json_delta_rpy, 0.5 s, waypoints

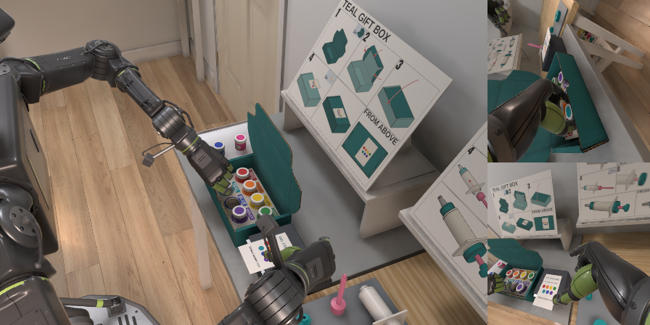R 509 -319 226, 5 74 -67, 100 -8 -1, 64, tips 15 -6 124, 16 101 125, 6 44 74, -10 40 66, -21 39 59. L 493 50 44, 50 10 -86, -17 98 1, 24, tips 15 -19 124, 15 -71 125, 6 -45 63, -10 -43 56, -22 -42 50. Base. Camera 227 -794 951, 26 68 -68, 93 -36 -1

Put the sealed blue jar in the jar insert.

{"right": {"position": {"x": -0.1, "y": -0.2, "z": 0.1}, "thumb": {"thumb_x": -0.2, "thumb_y": -1.0, "thumb_z": -0.1}, "index": {"index_x": -0.1, "index_y": -0.1, "index_z": 0.0}, "middle": {"middle_x": 0.0, "middle_y": 0.0, "middle_z": -0.1}, "ring": {"ring_x": -0.2, "ring_y": 0.3, "ring_z": -0.7}, "little": {"little_x": 0.3, "little_y": 0.0, "little_z": 0.0}}, "left": {"position": {"x": 0.9, "y": 4.4, "z": 20.1}, "rotation": {"roll": 0.0, "pitch": -0.1, "yaw": 0.0}, "grip": 0.27, "thumb": {"thumb_x": 0.1, "thumb_y": 0.9, "thumb_z": 0.0}, "index": {"index_x": 0.0, "index_y": -3.0, "index_z": 0.0}, "middle": {"middle_x": 0.0, "middle_y": 1.4, "middle_z": 9.9}, "ring": {"ring_x": 0.1, "ring_y": 2.5, "ring_z": 7.8}, "little": {"little_x": 0.8, "little_y": 1.9, "little_z": 4.7}}, "base": {"forward": -0.1, "left": 0.2, "turn_left": -0.1}}
